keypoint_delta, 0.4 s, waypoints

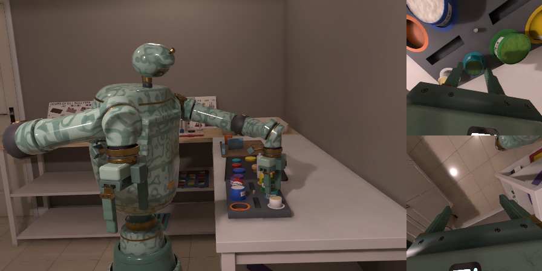R -172 298 689, 1 100 -1, 35 0 93, 110. L 235 428 1180, 1 100 0, 72 -1 69, 50. Base. Camera 490, -1 19 98, 100 4 0

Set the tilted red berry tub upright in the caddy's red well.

R500500500 L484467522514499488485499512
